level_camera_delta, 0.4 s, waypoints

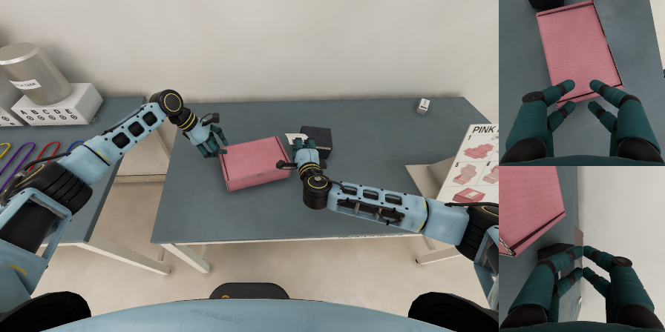R 171 504 438, 2 30 95, -1 -96 30, 0, tips 19 -4 130, 19 7 131, -19 6 130, -19 -5 130. L -100 522 435, 54 84 1, -1 1 -100, 20, tips 19 18 131, 19 -17 131, -19 -18 131, -19 17 131. Base. Head 0 55. Camera 1461, 0 82 57, 100 0 0

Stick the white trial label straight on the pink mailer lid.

R356492471483469500500t500510495i500481489m500482490r500514492 L499500500500500500501t500500500i500500500m500500501r500500500 B500500500 E501500
